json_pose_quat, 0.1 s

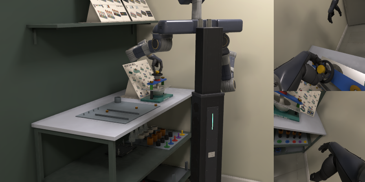R 354 -398 152, 0 0 -100, 100 0 0, 84, tips 15 -3 124, 23 96 125, 7 96 125, -10 40 66, -22 39 60. L 602 -1 222, 0 0 -100, -12 99 0, 23, tips 15 -27 124, 25 -65 125, 6 -65 125, -10 -42 56, -22 -42 51. Base. Camera -1967 1197 644, 91 -36 -20, -37 -93 -1
{"right": {"position": [0.354, -0.398, 0.152], "rotation": [0.000, 0.708, 0.706, 0.000], "gripper": 0.084, "thumb": [0.015, -0.003, 0.124], "index": [0.023, 0.096, 0.125], "middle": [0.007, 0.096, 0.125], "ring": [-0.010, 0.040, 0.066], "little": [-0.022, 0.039, 0.060]}, "left": {"position": [0.602, -0.001, 0.222], "rotation": [0.002, -0.059, 0.998, 0.001], "gripper": 0.023, "thumb": [0.015, -0.027, 0.124], "index": [0.025, -0.065, 0.125], "middle": [0.006, -0.065, 0.125], "ring": [-0.010, -0.042, 0.056], "little": [-0.022, -0.042, 0.051]}, "base": [0.000, 0.000, 0.000]}

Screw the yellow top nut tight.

{"right": {"position": [0.355, -0.399, 0.151], "index": [0.023, 0.097, 0.125], "little": [-0.021, 0.039, 0.060]}, "left": {"position": [0.602, -0.001, 0.221], "rotation": [0.001, 0.085, 0.996, 0.001], "gripper": 0.008, "thumb": [0.018, -0.058, 0.112], "index": [0.022, -0.048, 0.119], "middle": [0.006, -0.050, 0.119], "ring": [-0.010, -0.042, 0.057], "little": [-0.021, -0.041, 0.051]}}
